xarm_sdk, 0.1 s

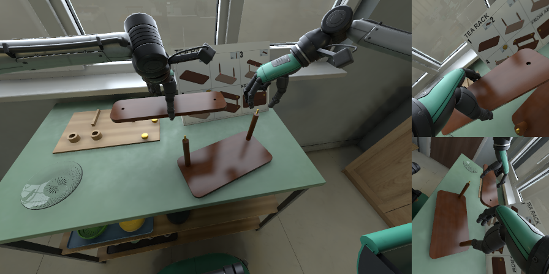R 486 -260 211, 0 0 -100, 27 96 0, 42, tips 14 18 125, 24 75 126, 7 75 126, -10 40 66, -22 40 59. L 531 4 207, 1 -1 -100, -100 1 -1, 84, tips 15 3 124, 24 -96 125, 6 -96 125, -11 -43 56, -22 -42 51. Base. Head -11 41. Camera 136 -13 495, 65 -15 -75, -20 -98 3
right.set_servo_cartesian([486.2, -259.9, 211.0, 179.9, 0.0, 164.3])
right.set_gripper_position(373)
right.move_thumb(14.4, 18.2, 124.6)
right.move_index(24.1, 75.2, 125.8)
right.move_middle(6.7, 75.4, 125.7)
right.move_ring(-9.6, 40.2, 66.1)
right.move_little(-21.6, 39.6, 59.3)
left.set_servo_cartesian([530.7, 4.1, 206.8, -179.6, -0.5, -90.3])
left.set_gripper_position(743)
left.move_thumb(15.0, 2.6, 124.3)
left.move_index(24.1, -96.2, 125.3)
left.move_middle(6.4, -96.5, 125.3)
left.move_ring(-10.5, -43.1, 55.7)
left.move_little(-22.1, -42.0, 50.8)
base.move(0.0, 0.0, 0.0)
head.move(-11.5, 41.3)

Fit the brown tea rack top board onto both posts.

right.set_servo_cartesian([485.4, -262.9, 210.6, 179.7, 0.0, 164.3])
right.set_gripper_position(375)
right.move_thumb(14.6, 18.0, 124.6)
right.move_index(24.0, 75.3, 125.8)
right.move_middle(6.7, 75.5, 125.7)
right.move_ring(-9.6, 40.3, 65.5)
right.move_little(-21.4, 39.5, 58.7)
left.set_servo_cartesian([529.9, 1.0, 208.0, -179.5, -0.3, -90.3])
left.set_gripper_position(611)
left.move_thumb(16.5, -33.4, 123.3)
left.move_index(22.7, -76.9, 126.1)
left.move_middle(6.1, -80.3, 124.2)
left.move_ring(-10.7, -43.4, 55.6)
left.move_little(-21.7, -42.0, 50.7)
base.move(-4.6, -19.0, 1.0)
